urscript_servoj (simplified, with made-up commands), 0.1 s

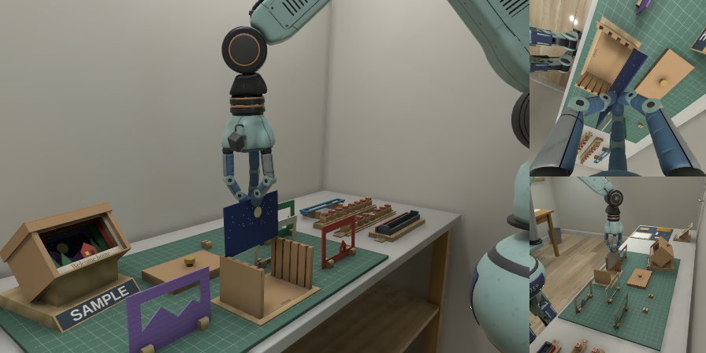R joints -34 25 102 -10 50 40, 400 253 184, 0 -8 -100, 100 0 0, 0, tips 0 -10 146, 5 3 146, -6 3 146. Torso joints 286. Base. Camera -72 778 349, 63 -75 -17, -76 -65 2
servoj([-0.5890, 0.4341, 1.7860, -0.1765, 0.8691, 0.7022])
rq_move(255)
set_thumb([0.000, -0.010, 0.146])
set_index([0.005, 0.003, 0.146])
set_middle([-0.006, 0.003, 0.146])
set_torso([0.286])
set_base([0.000, 0.000, 0.0000])

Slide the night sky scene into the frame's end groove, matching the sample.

servoj([-0.5900, 0.4433, 1.7875, -0.1779, 0.8579, 0.7053])
set_thumb([0.000, 0.003, 0.139])
set_index([-0.009, -0.005, 0.135])
set_middle([0.010, -0.006, 0.135])
set_base([0.000, 0.000, 0.0001])
